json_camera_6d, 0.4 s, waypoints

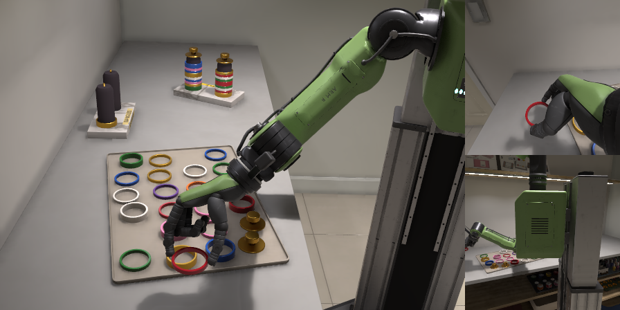R -68 157 821, -18 98 -11, -97 -16 20, 37, tips 16 9 125, 15 80 126, 6 44 71, -10 40 63. Base. Camera 1450, 5 -88 -47
{"arm": {"position": [-0.068, 0.157, 0.821], "rotation": [-0.177, -0.148, -0.973, -0.967, -0.158, 0.200], "gripper": 0.037, "thumb": [0.016, 0.009, 0.125], "index": [0.015, 0.080, 0.126], "middle": [0.006, 0.044, 0.071], "ring": [-0.010, 0.040, 0.063]}, "base": [0.000, 0.000, 0.000]}

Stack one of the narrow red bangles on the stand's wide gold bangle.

{"arm": {"position": [-0.069, 0.154, 0.823], "rotation": [-0.177, -0.150, -0.973, -0.967, -0.160, 0.200], "gripper": 0.034, "thumb": [0.016, 0.012, 0.125], "index": [0.015, 0.077, 0.126], "middle": [0.006, 0.044, 0.071], "ring": [-0.010, 0.040, 0.063]}, "base": [0.018, -0.002, -0.201]}
